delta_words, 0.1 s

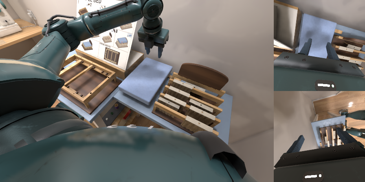R 490 118 233, 1 100 0, -52 0 -86, 110. L 81 286 456, 19 94 28, 85 -2 -52, 50. Base. Head 31 52. Camera 468, 0 78 62, 100 0 0

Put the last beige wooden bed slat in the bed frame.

R right 0 L right 23 down 2 away 41 tipaway 0 B500500500
